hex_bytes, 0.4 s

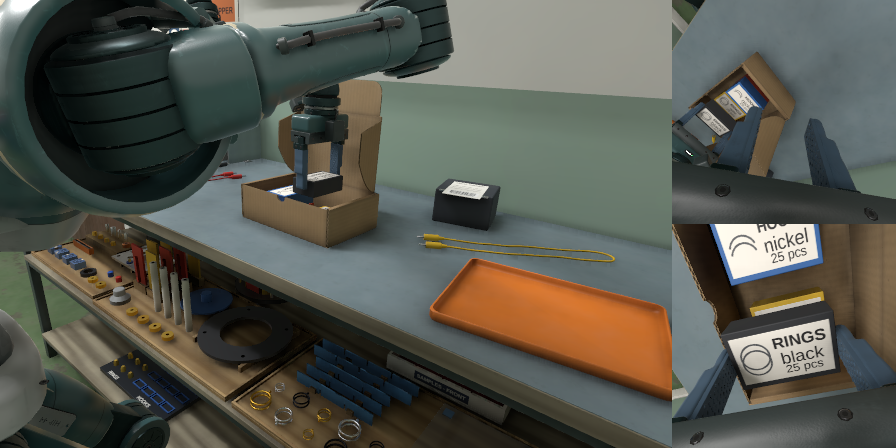R -24 201 804, -1 100 0, 64 1 77, 84. L -254 36 986, 27 94 -21, 2 21 98, 40. Base. Camera 307, 1 34 94, 100 -4 0

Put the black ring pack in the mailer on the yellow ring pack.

808815820800800800522800800800800800800A34800800800
